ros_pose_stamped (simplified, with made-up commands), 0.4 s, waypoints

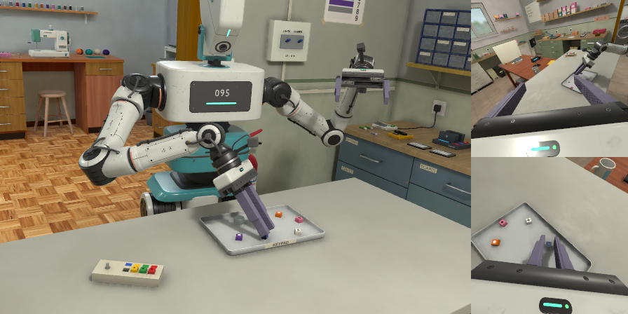R 555 -37 32, 47 41 -78, 65 -76 0, 24. L 358 361 308, 76 -58 -30, -62 -78 -6, 128. Base. Camera 1401 -536 518, -86 41 -30, 41 91 7
right_pose: {position: {x: 0.5550, y: -0.0370, z: 0.0325}, orientation: {x: -0.885, y: -0.327, z: -0.311, w: 0.116}}
right_gripper: {position: 0.0237}
left_pose: {position: {x: 0.3580, y: 0.3607, z: 0.3077}, orientation: {x: 0.755, y: -0.286, z: 0.565, w: 0.171}}
left_gripper: {position: 0.1280}
base: {forward: 0.0000, left: 0.0000, turn_left: 0.000}

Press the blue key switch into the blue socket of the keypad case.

right_pose: {position: {x: 0.5552, y: -0.0370, z: 0.0280}, orientation: {x: -0.884, y: -0.327, z: -0.312, w: 0.116}}
right_gripper: {position: 0.0000}
left_pose: {position: {x: 0.3580, y: 0.3607, z: 0.3076}, orientation: {x: 0.755, y: -0.286, z: 0.565, w: 0.171}}
